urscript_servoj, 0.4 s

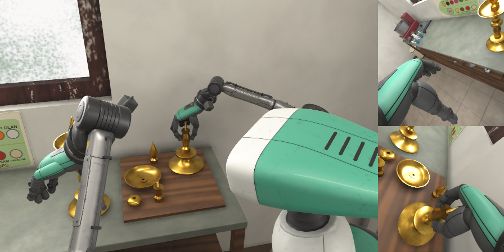R joints 135 92 -103 98 96 -69 -8, 526 -465 921, -1 -1 -100, 97 25 -1, 28, tips 15 25 124, 24 68 125, 6 70 125, -10 40 58, -21 40 53. L joints 120 35 -52 98 73 -115 53, 520 133 1136, 0 0 -100, -100 0 0, 96, tips 15 12 123, 21 -106 124, 4 -106 125, -13 -107 122, -28 -104 102. Torso joints 126. Base. Camera 144 513 1568, 31 -81 -50, -94 -35 -1
servoj([2.3493, 1.5992, -1.7946, 1.7164, 1.6793, -1.2035, -0.1393]) # right
rq_move(180) # right
set_thumb([0.015, 0.025, 0.124]) # right
set_index([0.024, 0.068, 0.125]) # right
set_middle([0.006, 0.070, 0.125]) # right
set_ring([-0.010, 0.040, 0.058]) # right
set_little([-0.021, 0.040, 0.053]) # right
servoj([2.0956, 0.6139, -0.9080, 1.7190, 1.2719, -2.0142, 0.9216]) # left
rq_move(0) # left
set_thumb([0.015, 0.012, 0.123]) # left
set_index([0.021, -0.106, 0.124]) # left
set_middle([0.004, -0.106, 0.125]) # left
set_ring([-0.013, -0.107, 0.122]) # left
set_little([-0.028, -0.104, 0.102]) # left
set_torso([0.126])
set_base([0.000, 0.000, 0.0000])

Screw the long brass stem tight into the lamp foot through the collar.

servoj([2.2757, 1.5243, -1.7402, 1.9233, 1.1135, -1.4763, 1.0344]) # right
rq_move(220) # right
set_thumb([0.016, 0.040, 0.120]) # right
set_index([0.023, 0.062, 0.123]) # right
set_middle([0.006, 0.062, 0.122]) # right
set_ring([-0.010, 0.041, 0.057]) # right
set_little([-0.022, 0.042, 0.051]) # right
servoj([2.1049, 0.6198, -0.9201, 1.7187, 1.2798, -2.0057, 0.9244]) # left
set_torso([0.127])
set_base([0.000, 0.000, -0.0002])
